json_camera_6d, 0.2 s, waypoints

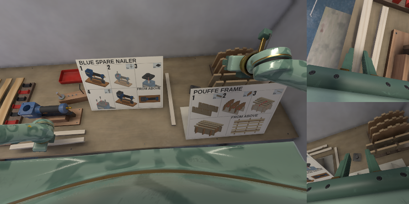R 301 -153 561, 3 -30 95, 100 2 -3, 36. L -544 205 716, -53 44 73, -11 -88 46, 21. Base. Head -4 62. Camera 779, -2 -47 -89
{"right": {"position": [0.301, -0.153, 0.561], "rotation": [0.013, -0.955, -0.298, 0.999, 0.022, -0.026], "gripper": 0.036}, "left": {"position": [-0.544, 0.205, 0.716], "rotation": [-0.844, -0.166, -0.511, -0.106, -0.881, 0.462], "gripper": 0.021}, "base": [0.000, 0.000, 0.000], "head": [-0.066, 1.076]}

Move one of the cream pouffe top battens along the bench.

{"right": {"position": [0.301, -0.153, 0.561], "rotation": [0.013, -0.954, -0.298, 0.999, 0.022, -0.027], "gripper": 0.036}, "left": {"position": [-0.574, 0.211, 0.718], "rotation": [-0.844, -0.174, -0.508, -0.096, -0.881, 0.463], "gripper": 0.000}, "base": [0.000, 0.000, 0.000], "head": [-0.066, 1.076]}
